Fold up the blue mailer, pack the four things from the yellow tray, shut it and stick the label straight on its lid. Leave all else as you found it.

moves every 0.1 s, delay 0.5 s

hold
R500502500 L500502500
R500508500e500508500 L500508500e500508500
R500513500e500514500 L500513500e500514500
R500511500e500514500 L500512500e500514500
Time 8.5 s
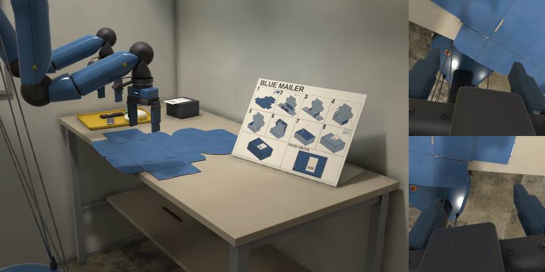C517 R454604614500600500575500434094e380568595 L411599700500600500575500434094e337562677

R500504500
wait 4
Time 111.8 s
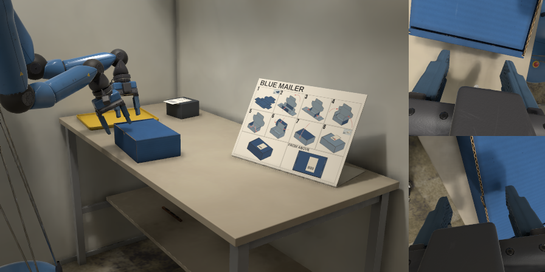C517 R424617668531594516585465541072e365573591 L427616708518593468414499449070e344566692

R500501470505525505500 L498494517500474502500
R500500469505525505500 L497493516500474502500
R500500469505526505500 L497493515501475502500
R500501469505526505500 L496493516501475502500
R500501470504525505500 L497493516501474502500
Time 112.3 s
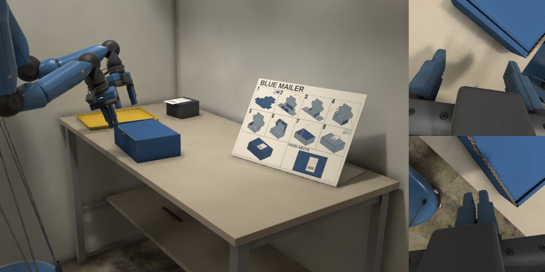C517 R423613651528595512596472496001e360573582 L424609716527594480446498416080e339568691

R500501470504525505500 L497494516501474502500
R500501470505525505500 L497494516500475502500
R500500470505525505500 L496494516500475502500
R500500470505525505500 L495493516501474502500
R500500472504524504500 L495493515501474502500
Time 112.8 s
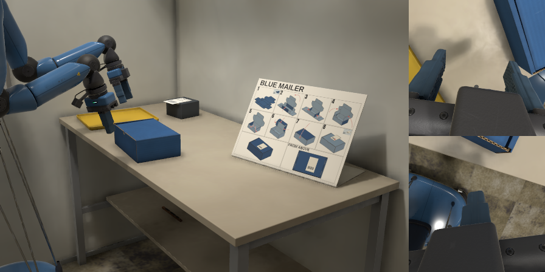C517 R423613634523597509584484448000e354573575 L423606725530595495493497400080e337568691

R500501482502515502500 L495493515500474502500
L496493514500476502500
R500500500500500500500 L498496509501486501500
hold
L500500500500499500500
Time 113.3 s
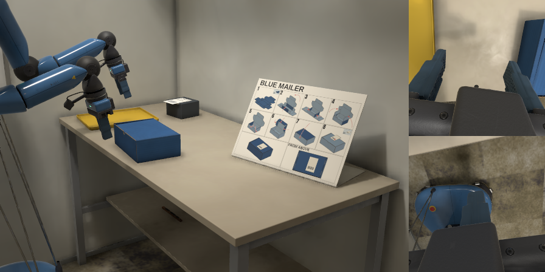C517 R423613618518598508551498414000e346572572 L421602734526596510541498409080e338568691

hold
hold
hold
hold
hold
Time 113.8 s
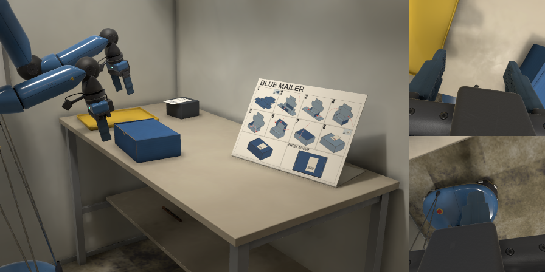C517 R423613615517598508544500410000e344572572 L419600739520597517565500424080e340567693

R501500500
L500500500
hold
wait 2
L500500500 B503502500
B509506499
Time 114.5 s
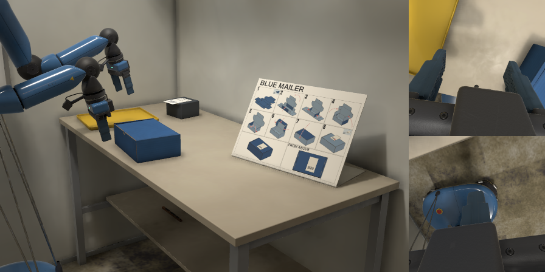C517 R423614615517598508544500410000e344572572 L419600739520597517565500424080e340567693

B517511499
B523515498
B528519498
B531522498
B534523498
B535523497
B536524497
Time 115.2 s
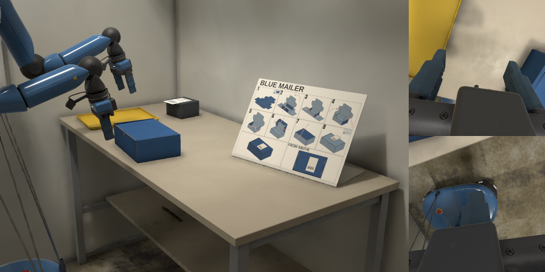C517 R426613619518598509544500410000e347572576 L422599743520596517565500424080e343567696

B534523497
B532521498
B527519498
B523516498
B517511499
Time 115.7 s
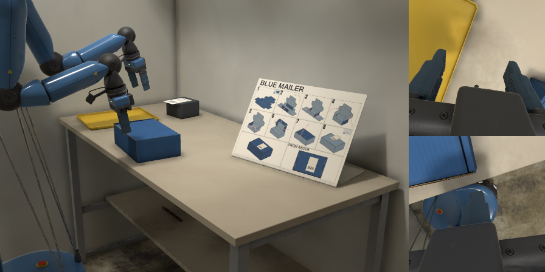C517 R437613637517598508543500410000e357572594 L435600762520597516564500423080e354567714

B510507500
hold
hold
hold
hold
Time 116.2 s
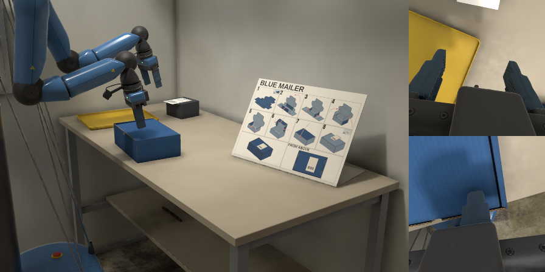C517 R448614654517598507542499409000e368572612 L446601778520597516564500423080e366567733

hold
L501502502502501499460
L502506504512506494460
L503509506523512488460
L503509506528516487500
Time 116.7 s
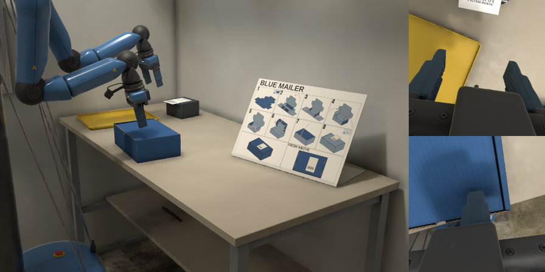C517 R447613654518598508542500409000e368572613 L446600778520597516564500423080e366567734

L503508506529517489500
L503509506528518492460
L504510505529519494500
L504511505529519496500
L503511504528520497500
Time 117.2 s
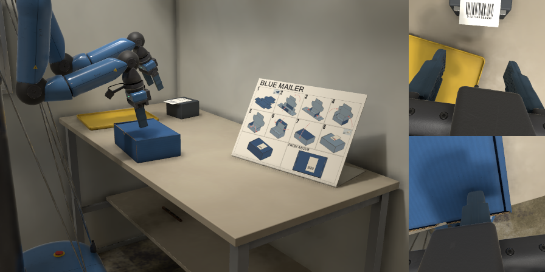C517 R448614654517598508542500409000e368572613 L447603781534588534554511417073e359570729

L503510503528520498500
L502510502528519499500
L502510501527520499500
L503510500526520499500
L503511500524520499500
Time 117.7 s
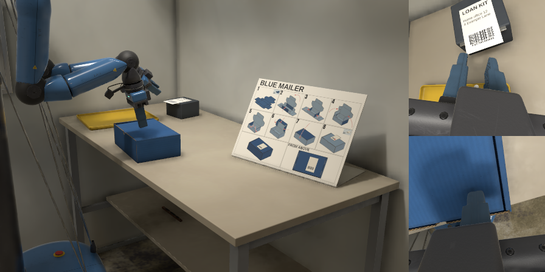C517 R448614654517598508542500409000e368572613 L450609784559557557528551419026e342573720

L503512499523520500500
L502512499523520499500
L502512498522520498500
L502512498520521498500
L503513498517521498500
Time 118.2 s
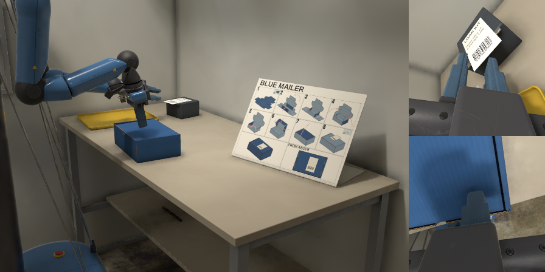C517 R448614654517598508542500409000e368572613 L451614784581528552503586449026e336573718

L509511504512513496500
L516507511508505494500
L517503513504501495500
L514501512502500498500
L513500510
